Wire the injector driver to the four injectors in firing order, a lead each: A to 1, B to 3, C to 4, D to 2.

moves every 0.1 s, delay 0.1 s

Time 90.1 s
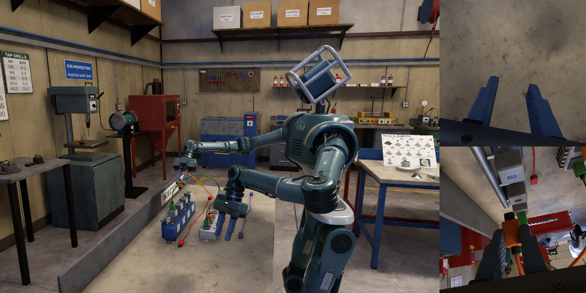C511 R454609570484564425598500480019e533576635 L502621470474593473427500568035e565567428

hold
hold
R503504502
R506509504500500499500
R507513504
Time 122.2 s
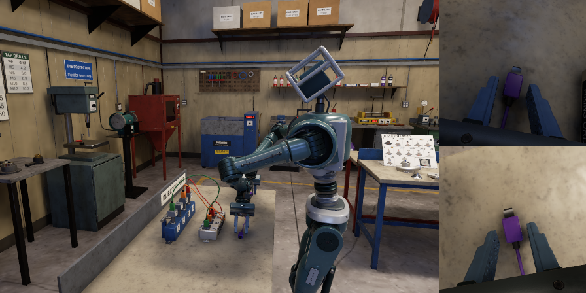C511 R548655660508593537598500480035e590564684 L523654537491572431401500514035e510576513

R500505502 L500504496
hold
R500500500
R500500500500500500465 L500500500500500500465
hold
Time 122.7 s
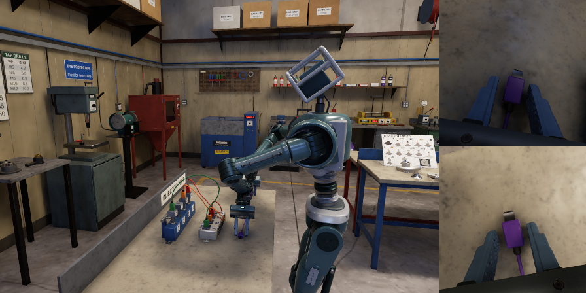C511 R548657660507593536598500480035e590564684 L523655536491572431401500514035e510576512

hold
hold
hold
hold
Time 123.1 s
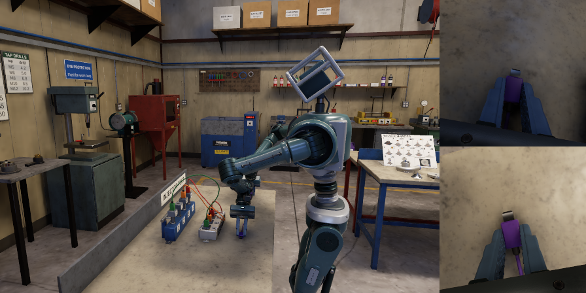C511 R548657660508593536598500480019e590564684 L523655536491572431401500514019e510576512

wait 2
R499495497 L500496503501500500500
R498489493499500500500 L501489506504500500500
R494481484494500501500 L501477511509500499500
R490475475488500502500 L500466515514501497500
R484474466482500504500 L496455515518501496500
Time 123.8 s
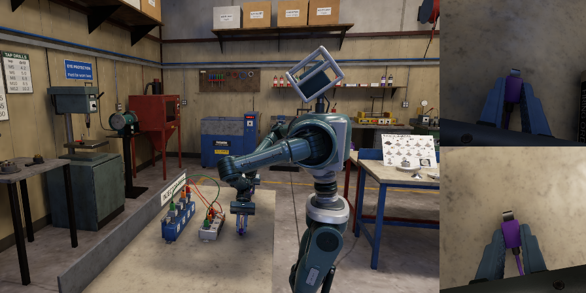C511 R546651656506595531598500480019e590561684 L523648539491578438401500514019e508570508

R479477461478500504500 L492448512520502496500
R474481458477500504500 L487445507520502496500
R471484455477500505500 L482442503519503497500
R472486453477499505500e490502495 L477442501518503497500
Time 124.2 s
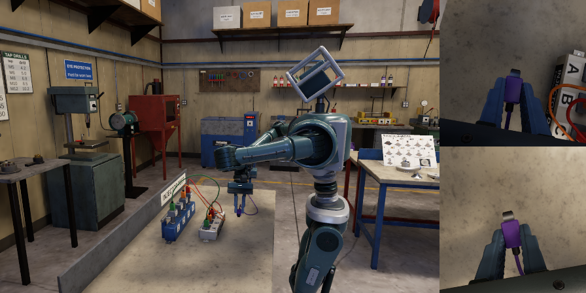C511 R536641639501600501598500480019e589561684 L519626543495593464402501517019e507555490

R473487454477499505500 L473442499518503496500
R474487454477500505500 L469445498519502495500
R476487453476500504500 L464448498519502496500
R475485451474500505500 L457455499520501496500
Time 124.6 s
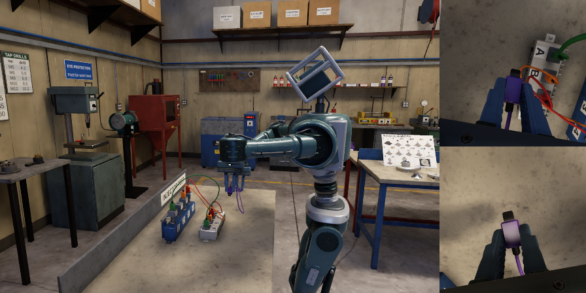C511 R526637622494596472598500481019e586562682 L509605543499599487402501521019e511547476

R474485450474500505500 L451464501521501496500
R471485449474500505500 L445477505522500495500
R467484448474500505500 L440490509522499495500
R465486451475500505500 L440507513521498496500e494512509
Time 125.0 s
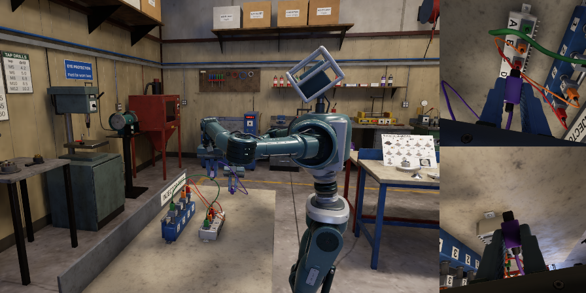C511 R513629598488575435598500481019e579574675 L486588545507597522403502523019e516547467

R464488454476500505500 L441518517521498497500
R467493460478500505500 L446528519521498497500
R470500466480501504500 L451533519522498497500
R477510476485501503500 L461535517521498497500
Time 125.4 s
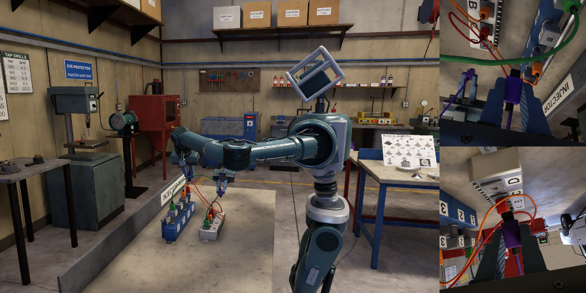C511 R498625580484548414598500481019e572588661 L462596552512585551402501521019e512556476

R484517484491500502500 L472533514518499497500
R491517491496500501500 L484526510512499498500
R496513496 L492517507507500499500
R499507499 L497508503
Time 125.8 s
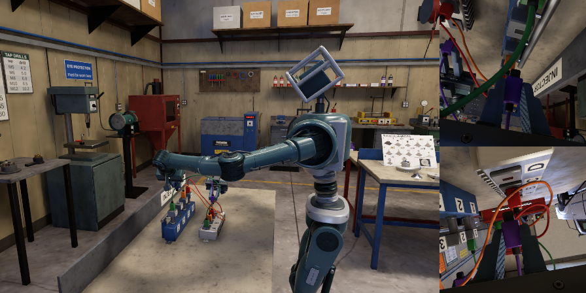C511 R492631574482537409598500481019e569594652 L451607557514570570402500519019e510565484

hold
hold
hold
hold
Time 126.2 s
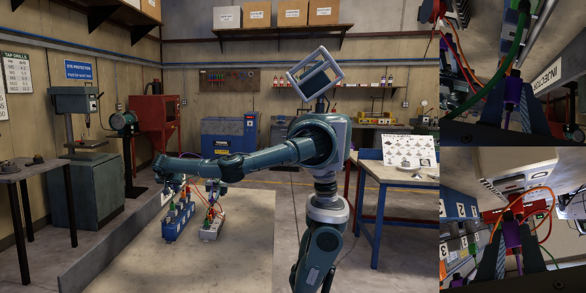C511 R492632574482537409598500481019e569594651 L451608557514569571402500520019e510566485

hold
hold
hold
hold
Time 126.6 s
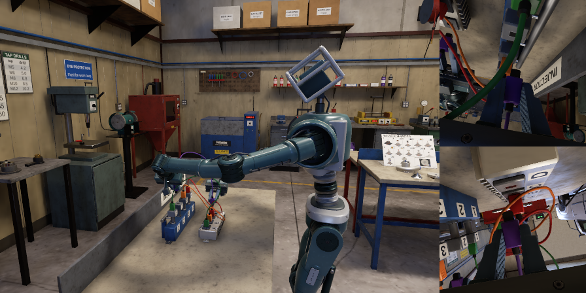C511 R492632574482537409598500481019e569594651 L451608557514569571402500520019e510566485

hold
hold
hold
L500501500
R502502501 L502504498
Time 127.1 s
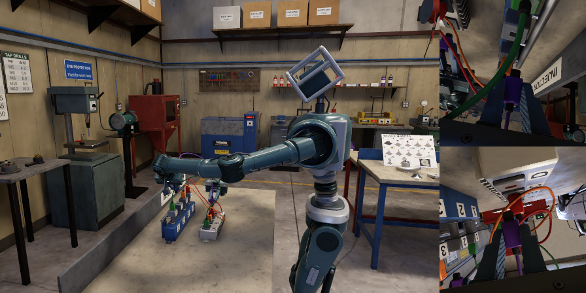C511 R492632574482537409598500481019e569594651 L451608557514569571402500520019e510566485

R504504502 L504508496501500501500
R505506502 L504512494
R505506502 L504514494
R504507501 L503515496
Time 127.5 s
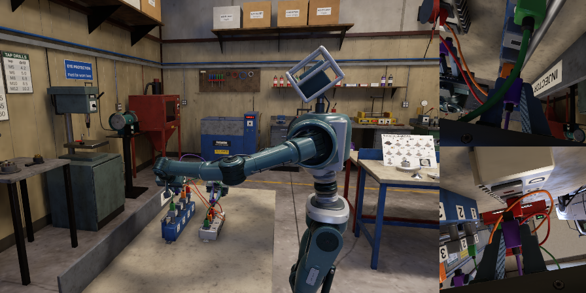C511 R493634575482537409598500481019e571595652 L452612556514569571402499520019e511568482

R502508501499500500500 L501515498500499500500
R501508499 L501513499
R500508497 L501510500
R500508497 L501509500
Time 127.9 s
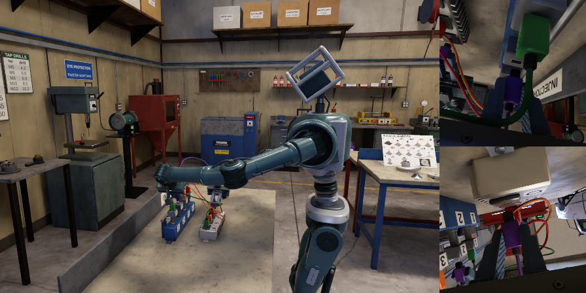C511 R494637575482536409598500481019e572597651 L453618555513569571402499519019e512571482

R500509498 L500509501
R500508499 L500509501
R500509501501500500500 L500508500
R500512501 L500510500
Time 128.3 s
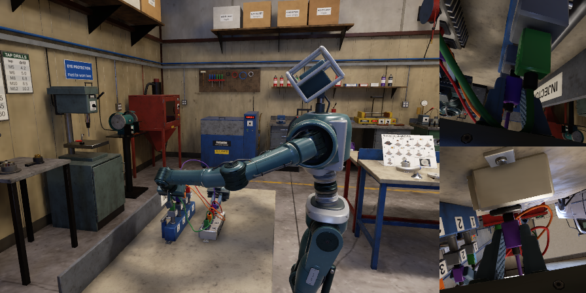C511 R494639574482536408598500481019e571598649 L453620555513569572402499518019e512572483

R500514500 L500513500
R500516500 L500515500
R500518500 L500517500499501499500
R500518500 L500517500
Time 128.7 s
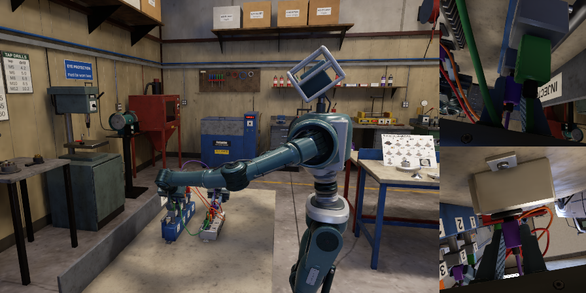C511 R494640574482534408598501481019e571599647 L453621555512568573402498518019e512573484

hold
hold
hold
hold
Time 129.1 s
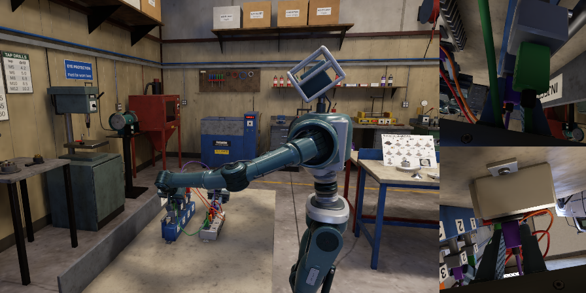C511 R494641574482534408598501481019e571599647 L453623555513568573402498519019e512573484

hold
hold
R500508500 L500508500
R500503500 L500503500
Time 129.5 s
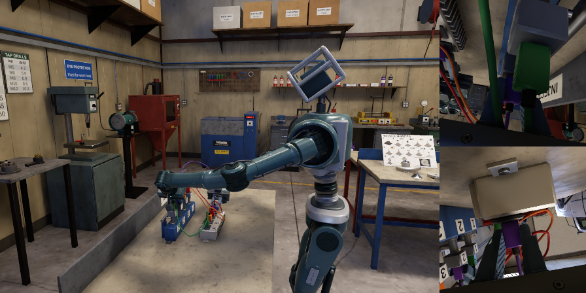C511 R494641574482534408598501481019e571599647 L453623555513568573402498519019e512573484

R500500500 L500501500
R500498500 L500499500
L500498500
R500497501
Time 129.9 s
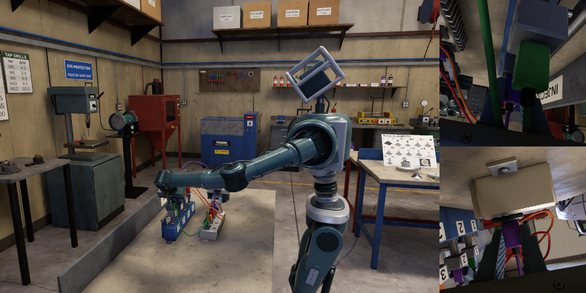C511 R494641574482537409598500481019e571598649 L453623555513568572402499519019e512573483

hold
hold
hold
hold
R500498501499500500516 L500499500500500500516
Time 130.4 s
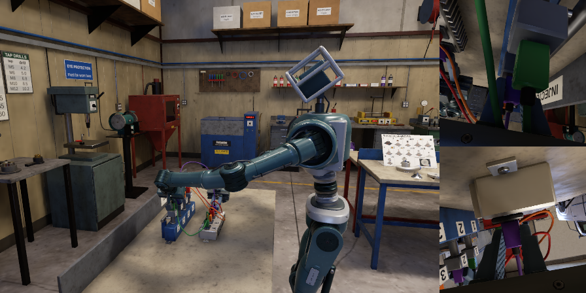C511 R494641574482537409598500481019e571598649 L453623555513569571402499519019e512573483

R500499501 L500500500
R501502501500500500500
hold
hold
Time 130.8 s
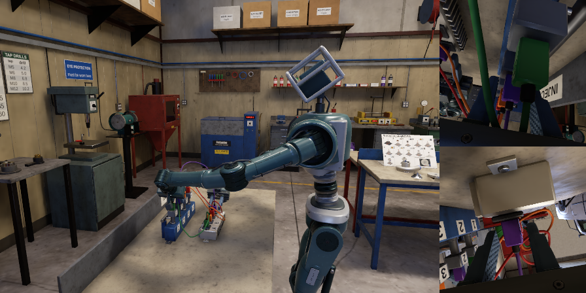C511 R494641574482537409598500481035e571598649 L453622555513569572402499519035e512572484

hold
hold
hold
R500500500 L500501500
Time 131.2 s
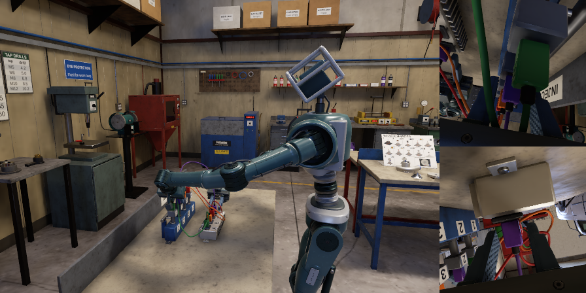C511 R494641574482537409598500481035e571598649 L453623555513569571402499519035e512573484

hold
L500501500
hold
L500501500
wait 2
R500499505500500500515 L500498498500500500515
R501496511 L500493495
R504491523500501500500 L499484488
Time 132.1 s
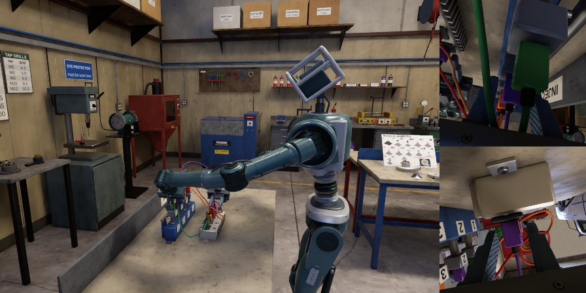C511 R494641575482537409598500480043e572598650 L453622554513569571402499519044e512572483

R508487533500503500500e515492529 L500476480
R513484539500505500500e524490537 L502471468
R518481539500506500500e530490539 L505470457
R520479533500507500500e533489536 L507476448
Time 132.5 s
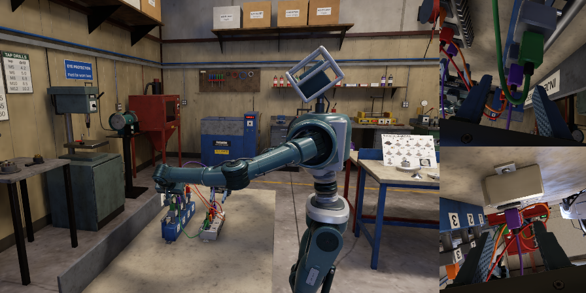C511 R498635589477537410597500475050e582594664 L453612544513569571402499519050e515567473

R521478528500507500500 L509484443
R520477523499506500500 L510494441500498499500
R519476521499505500500 L509500443500495499500
R518477519 L506503450500492500500
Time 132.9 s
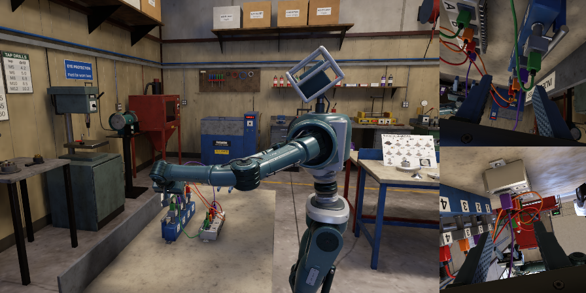C511 R507625601468537413594500466050e595589676 L457606520512569572401499517050e523564458

R518480517500501500500 L503504460500490500500
R514486513 L500504474500491500500e513495485
R509491508 L499503485500493500500e509494490
R504496504 L499501494
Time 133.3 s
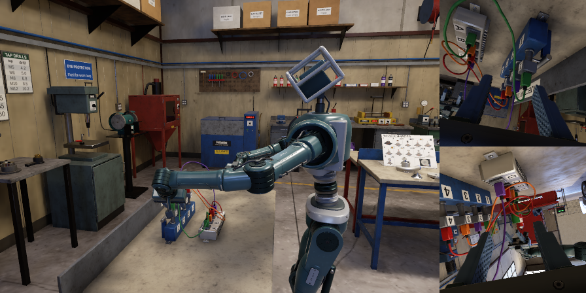C511 R514618607466537413593500464050e601585681 L458608506503569573400499505050e529563452

hold
R500501500
hold
hold
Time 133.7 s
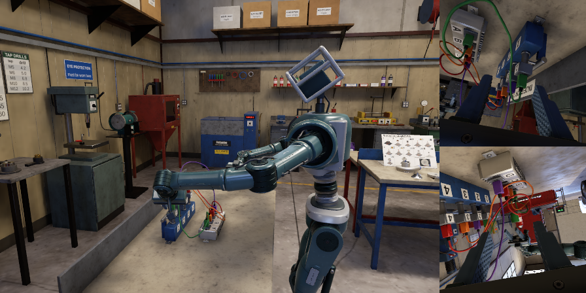C511 R515617608467537413593500464050e602584681 L457608504501569573400499502050e530562451

hold
hold
hold
hold
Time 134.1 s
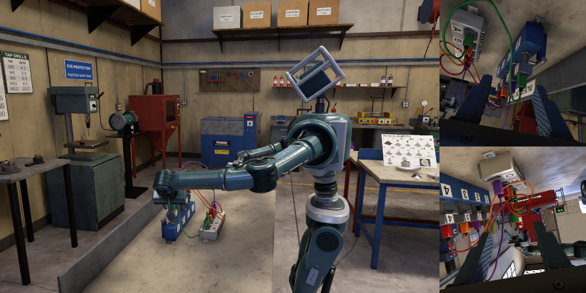C511 R515617608467537413593500464050e602584681 L457608504501569573400499502050e530562451

hold
hold
hold
hold
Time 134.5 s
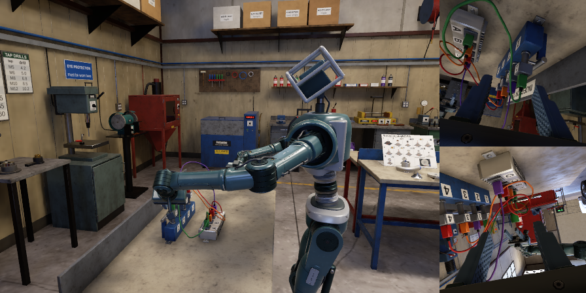C511 R515617608467537413593500464050e602584681 L457608504501569573400499502050e530562451

done
